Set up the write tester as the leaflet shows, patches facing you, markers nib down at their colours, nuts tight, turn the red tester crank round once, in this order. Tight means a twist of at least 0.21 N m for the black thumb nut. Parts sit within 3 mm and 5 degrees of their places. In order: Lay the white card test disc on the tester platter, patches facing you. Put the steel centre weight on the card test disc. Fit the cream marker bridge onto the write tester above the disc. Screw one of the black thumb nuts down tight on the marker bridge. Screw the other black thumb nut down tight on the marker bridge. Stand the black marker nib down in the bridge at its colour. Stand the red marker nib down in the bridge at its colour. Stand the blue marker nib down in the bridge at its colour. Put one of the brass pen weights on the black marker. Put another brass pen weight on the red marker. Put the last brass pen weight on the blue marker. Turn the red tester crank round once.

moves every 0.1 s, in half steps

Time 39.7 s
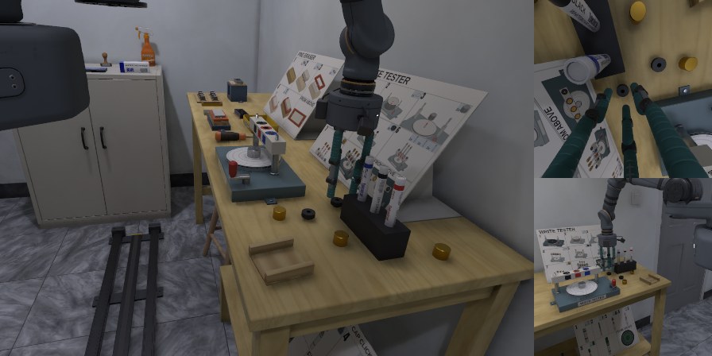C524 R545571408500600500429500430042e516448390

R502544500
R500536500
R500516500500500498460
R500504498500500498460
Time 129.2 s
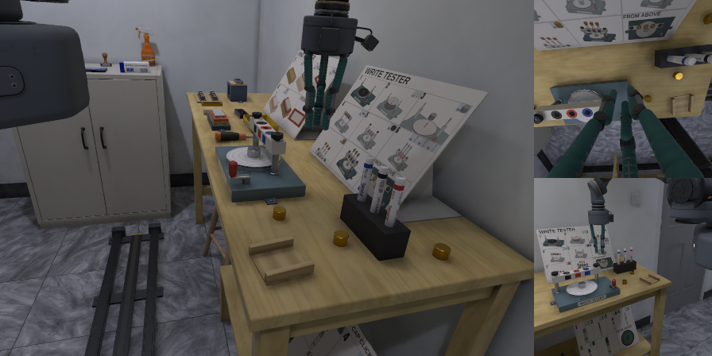C524 R533539417500600501579500439024e485437395

R552502416500508500500
R553500414498508500500
R553500414498506500500e537512456
R553500414500508500500
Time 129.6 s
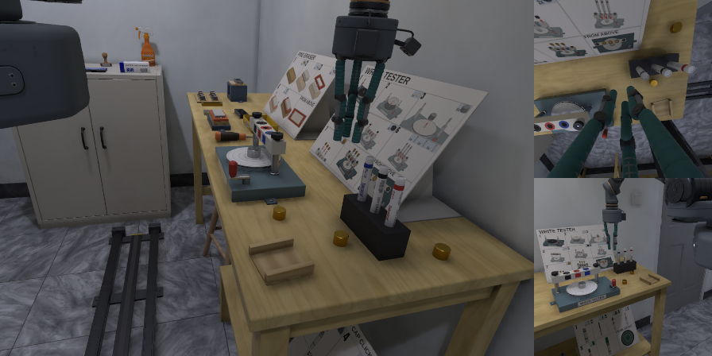C524 R544539398500600500576500435024e493438384

R552500416500508500500
R553502414500506500500
R541502432500504500500
R518500469
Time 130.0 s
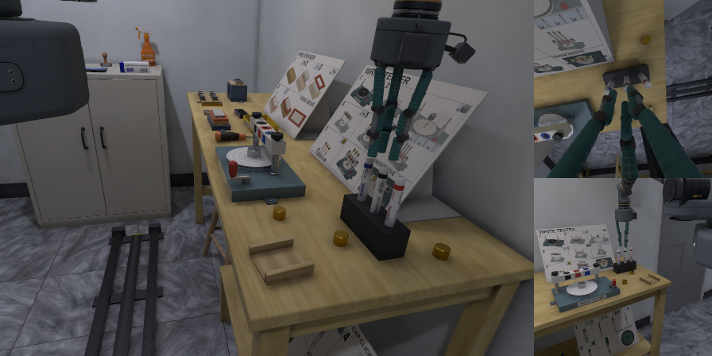C524 R555539380500600501573501431024e502440374

hold
hold
hold
hold
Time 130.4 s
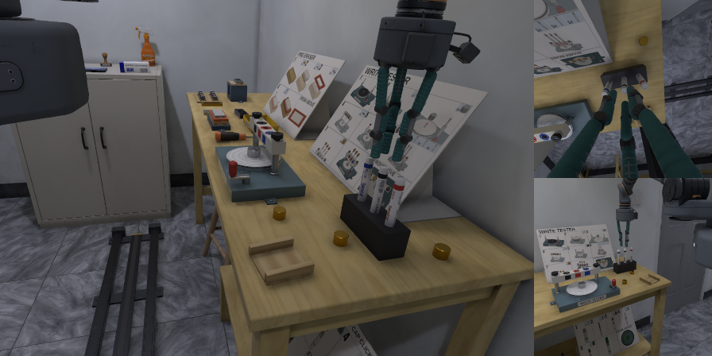C524 R555539380500600501573500431024e502440374

R502524498
R502550500
R502560500
R504554499
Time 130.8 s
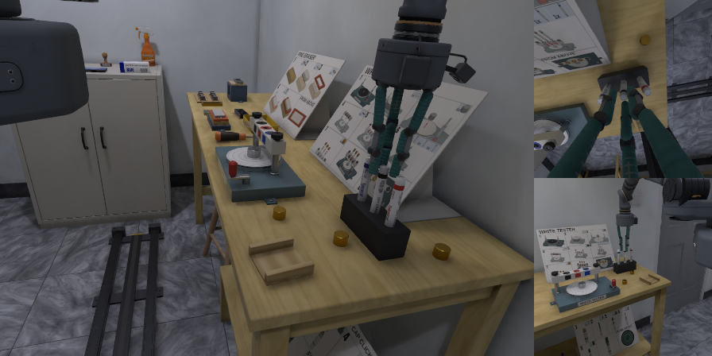C524 R556548380500600500573501431024e505445374

R502536498
R500516498
hold
hold
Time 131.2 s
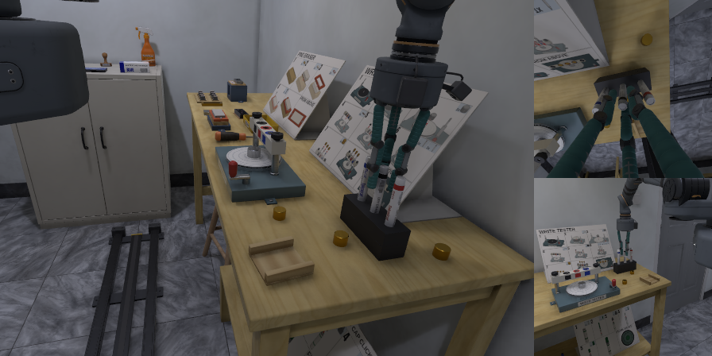C524 R556553379500600501572501431024e506448374

hold
R500500500500502500487
hold
hold
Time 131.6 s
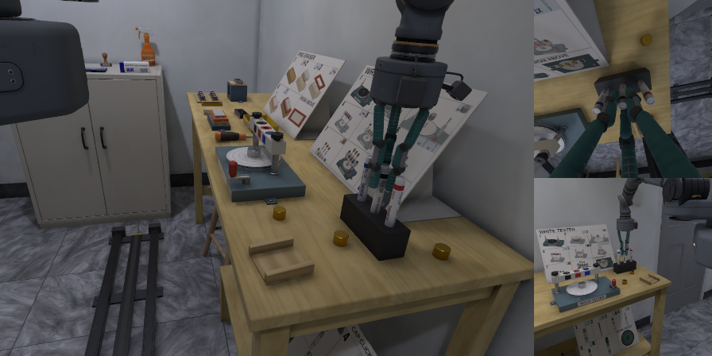C524 R556553379500600501572500431015e506448374

hold
R500496500
R500472500
R498448500500500500495
